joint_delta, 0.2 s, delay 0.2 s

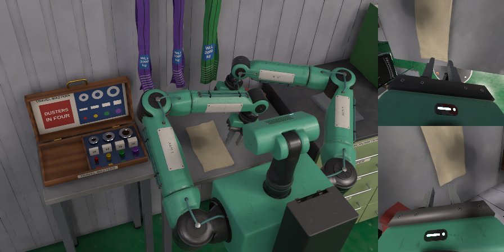R joints 105 38 -96 98 -70 75 -109, 604 -112 98, 3 31 -95, 22 93 31, 36. L joints 113 0 -96 102 110 -97 85, 424 -75 98, 8 29 -95, -23 -93 -30, 34. Torso joints 460. Base. Camera -528 555 1282, 65 -30 -70, -40 -92 3

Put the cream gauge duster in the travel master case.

R516498483517495504636499 L494570506570448538392506 B500500500
